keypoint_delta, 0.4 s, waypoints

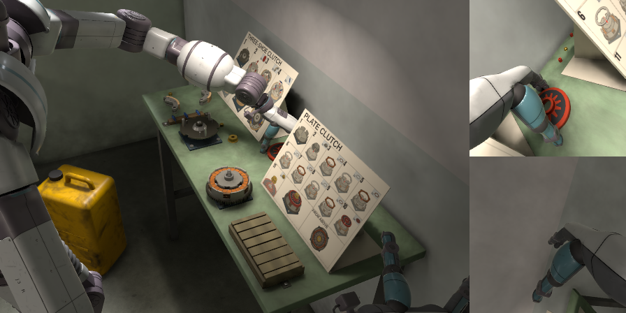R 313 595 504, 44 -11 89, 88 24 -40, 119, tips 21 -14 152, 30 130 154, 6 130 155. L 171 970 1310, 3 100 0, -99 3 13, 119, tips 21 14 151, 33 -121 154, 9 -129 153. Camera 1827, 0 61 80, 100 0 0

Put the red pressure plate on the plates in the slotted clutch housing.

R501500501t500500500 L500507501515498497478502502t500489502i500500500m500507501
